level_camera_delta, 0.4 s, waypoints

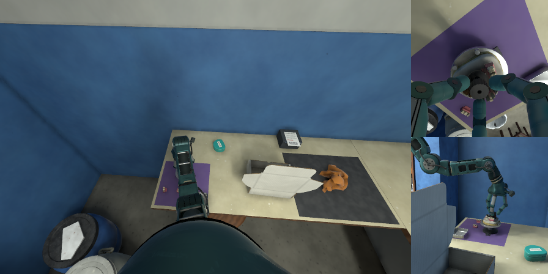R -117 776 451, 5 99 -12, 37 -13 -92, 30, tips 0 -23 152, 20 11 152, -20 12 153. Base. Camera 1735, 0 77 64, 100 0 0

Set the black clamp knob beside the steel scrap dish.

R500500500500500500492t500504500i497498500m504497500 B500500500
